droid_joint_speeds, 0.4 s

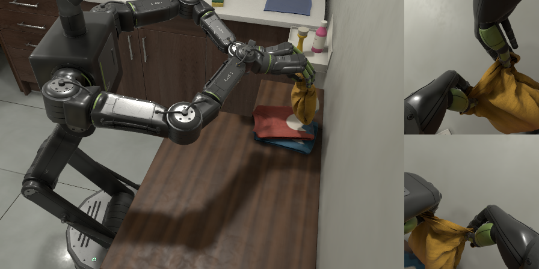R joints 82 8 -75 72 9 -63 71, 720 19 263, 64 2 -77, 77 2 64, 3, tips 15 35 126, 19 54 126, 4 52 127, -13 47 122, -28 49 109. L joints 92 34 -106 87 -14 -50 112, 723 133 232, 81 -7 -58, -57 5 -82, 2, tips 15 -36 125, 20 -53 126, 4 -51 127, -12 -47 122, -28 -49 110. Torso joints 438. Base. Camera 442 -938 933, -4 72 -70, 100 6 1

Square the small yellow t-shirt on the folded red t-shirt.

[0.02, -0.02, 0.01, -0.06, 0.02, 0.03, -0.02, 1.00, 0.000, 0.000, 0.000, 0.000, 0.000, 0.000, 0.000, 0.000, 0.000, 0.000, 0.000, 0.000, 0.000, 0.000, 0.000, 0.01, -0.02, 0.01, -0.04, 0.02, 0.02, -0.01, 1.00, 0.000, 0.000, 0.000, 0.000, 0.000, 0.000, 0.000, 0.000, 0.000, 0.000, 0.000, 0.000, 0.000, 0.000, 0.000, 0.000, 0.000, 0.000, 0.000]
